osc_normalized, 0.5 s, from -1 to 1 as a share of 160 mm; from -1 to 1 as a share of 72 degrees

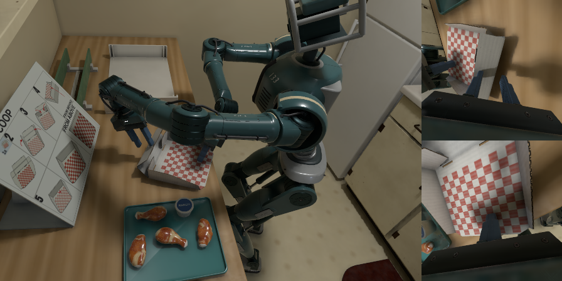R 301 193 16, 26 27 -93, -2 -96 -28, 0. L 491 234 74, -42 2 -91, 91 -1 -42, 38. Base. Camera 225 865 737, 6 -73 -68, -98 -18 12

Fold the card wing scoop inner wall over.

[0.000, 0.000, 0.000, 0.000, 0.000, 0.000, 1.00, -0.282, -0.002, -0.050, -0.073, 0.049, -0.002, 0.31, 0.000, 0.000, 0.000]
